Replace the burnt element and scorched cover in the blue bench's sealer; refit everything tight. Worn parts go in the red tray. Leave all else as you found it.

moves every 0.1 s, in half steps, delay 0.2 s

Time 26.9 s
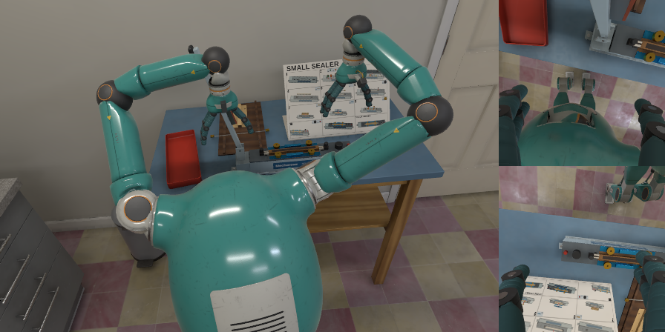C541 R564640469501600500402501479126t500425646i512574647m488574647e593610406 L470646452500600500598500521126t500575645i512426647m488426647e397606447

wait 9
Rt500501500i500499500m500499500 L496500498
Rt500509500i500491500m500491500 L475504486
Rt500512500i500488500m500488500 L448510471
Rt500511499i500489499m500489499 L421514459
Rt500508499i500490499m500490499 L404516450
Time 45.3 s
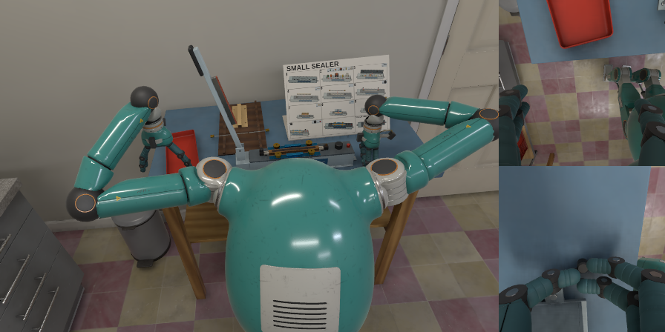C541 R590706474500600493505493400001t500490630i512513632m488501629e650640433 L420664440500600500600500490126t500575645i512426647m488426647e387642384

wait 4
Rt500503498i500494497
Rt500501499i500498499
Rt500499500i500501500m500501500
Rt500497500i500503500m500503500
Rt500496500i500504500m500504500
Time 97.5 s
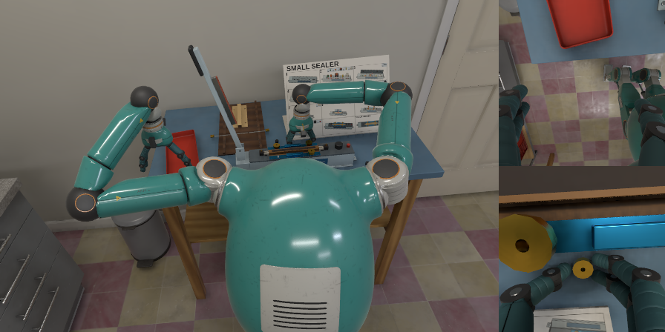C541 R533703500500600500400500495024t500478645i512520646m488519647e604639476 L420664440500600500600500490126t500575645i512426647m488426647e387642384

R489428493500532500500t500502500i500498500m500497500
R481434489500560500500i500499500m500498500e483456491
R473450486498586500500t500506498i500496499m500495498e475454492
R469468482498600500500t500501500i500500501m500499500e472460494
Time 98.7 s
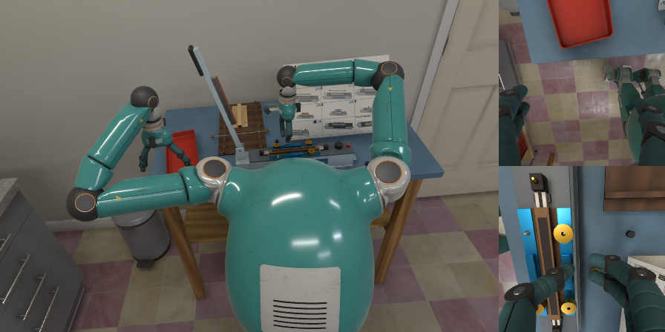C541 R519682492500600500502500600016t500483645i512516646m488516646e591618472 L420664440500600500600500491126t500575645i512426647m488426647e387641384

R469494482498604500500
R473496484498588500500
R481496489498564500500
R490498495500536500500
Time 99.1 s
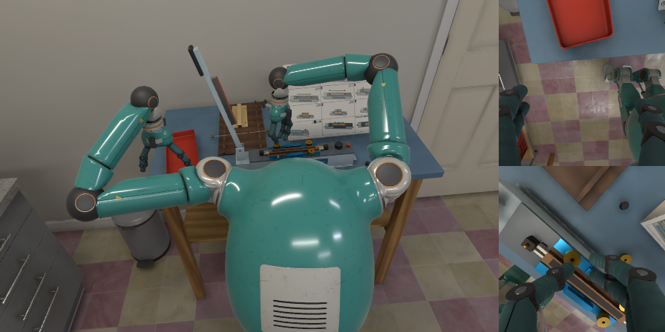C541 R513681489500600500566500575017t500482646i512517647m488516646e584610469 L420664440500600500600500490126t500575645i512426647m488426647e387642384

R496500498500514500500
hold
hold
R502514500
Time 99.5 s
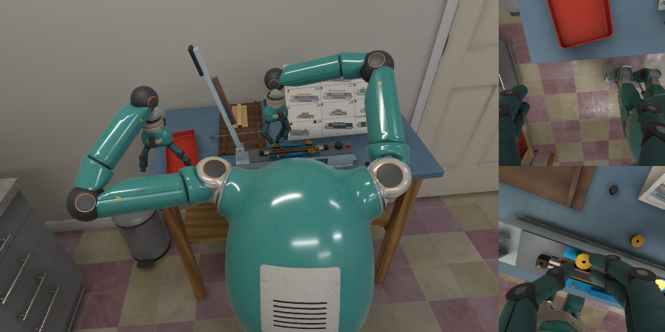C541 R509681487500600500590500543017t500482646i512517647m488516646e581608468 L420664440500600500600500490126t500575645i512426647m488426647e387642384

R502524498t500502499i500499499
R502520498t500506498i500496499m500497500
R500510500t500504500i500496500
Rt500502499i500498499m500499499
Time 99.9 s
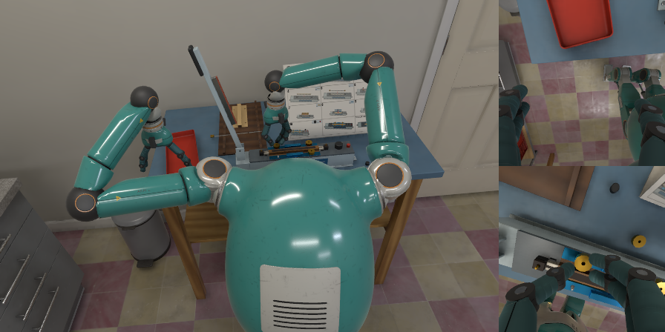C541 R509683486500600500590500543016t500483646i512516647m488516646e581609468 L420664440500600500600500490126t500575645i512426647m488426647e387642384

R500502500t500507497i500494498m500495498
R500502500t500511495i500491497m500492497
R500502500500492500500t500505498i500495498m500496499
R500502498500452500500t500504499i500494498m500495499e500510506
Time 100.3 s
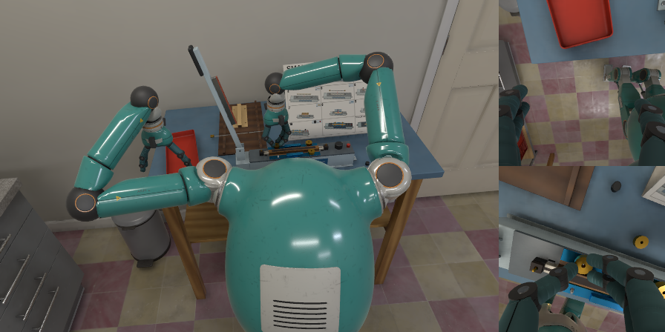C541 R509685486500600500590500543008t500488644i512513646m488513645e581610469 L420664440500600500600500490126t500575645i512426647m488426647e387642384

R500504498502406500500t500506498i500493498m500494498
R500504498502384500500t500507497i500492497m500493498e507528518
R500504498500378500500t500509496i500491496m500492497
R500504498500378500500t500510496i500489496m500490497
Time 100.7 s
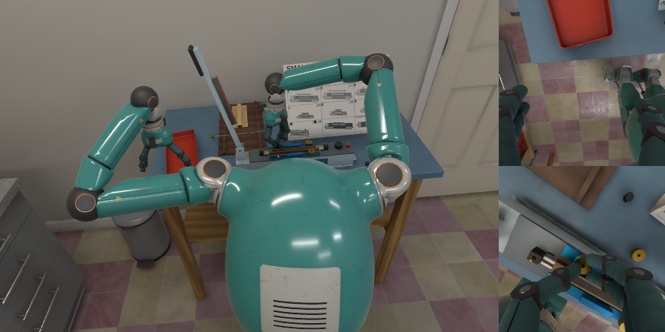C541 R509685486500600500571500571005t500491643i512513646m488512646e582612470 L420664440500600500600500491126t500575645i512426647m488426647e387642384

R500504498500378502500t500511495m500490496e509534517
R500504498502380502500
R500504500502380502500t500510495e505530514
R500504500500378500500
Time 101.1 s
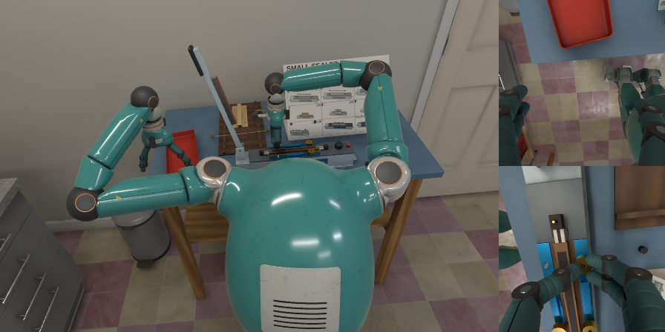C541 R509685486500600500500500600004t500491644i512513646m488512646e583619474 L420664440500600500600500490126t500575645i512426647m488426647e387641384

R500504500500378500500t500509496i500491496m500492497e503528512
R500504500500380502500t500508496
R500504498502378502500e501524510
R498504498502378502500t500507497
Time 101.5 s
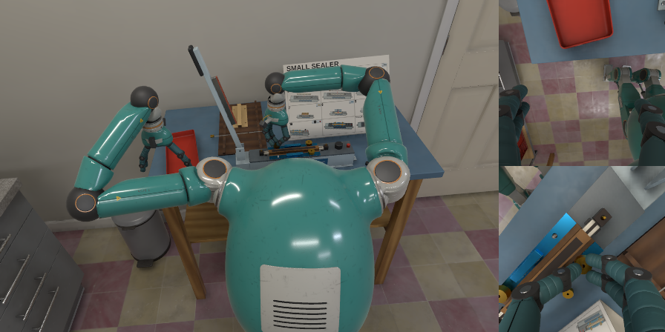C541 R510684486500600500416500554004t500491643i512513646m488512646e584625477 L420664440500600500600500491126t500575645i512426647m488426647e387642384

R498504498500380500500
R498504498500378500500t500509496e499524508
R498506498500378502500
R498506498500380502500
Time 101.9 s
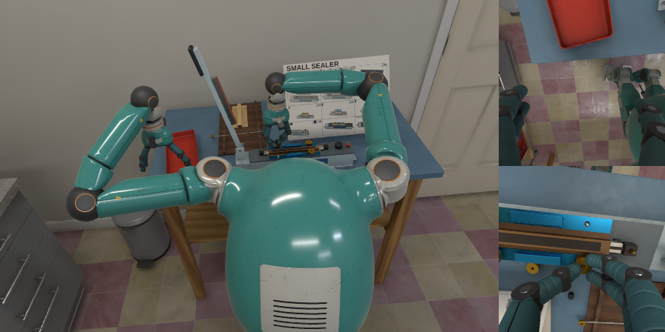C541 R509684487500600500402500480004t500491643i512512646m488512646e584630479 L420664440500600500600500490126t500575645i512426647m488426647e387641384

R498506498500378500500e495526508
R498506498500378500500
R498506498500380502500e498522506
R498506498500380502500
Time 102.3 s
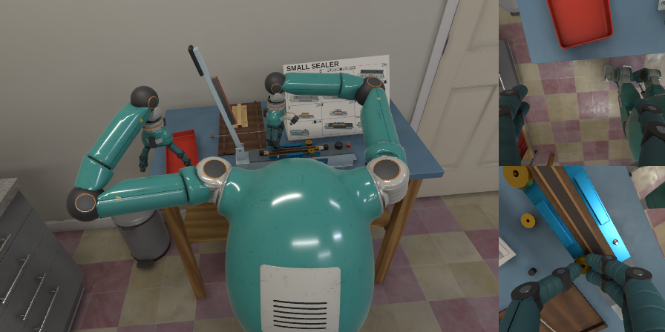C541 R509684487500600500454500411004t500491643i512512646m488512646e583635480 L420664440500600500600500491126t500575645i512426647m488426647e387641384

R498506498500378500500e496520504
R498506496500378500500
R498506496500386500500
R498506498500428500500e498510502
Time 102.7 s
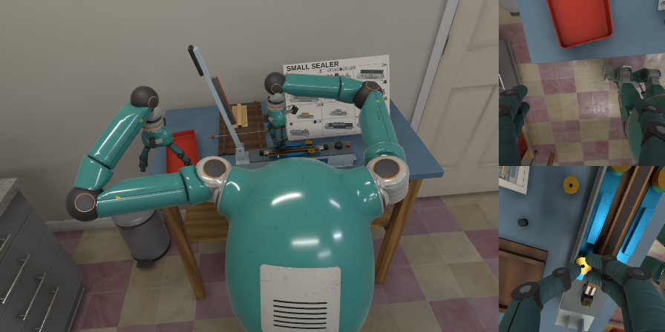C541 R509684487500600501550500413004t500491643i512512646m488512646e583639481 L420664440500600500600500491126t500575645i512426647m488426647e387641384

R500506498498472500500
hold
hold
R498502498m500492497
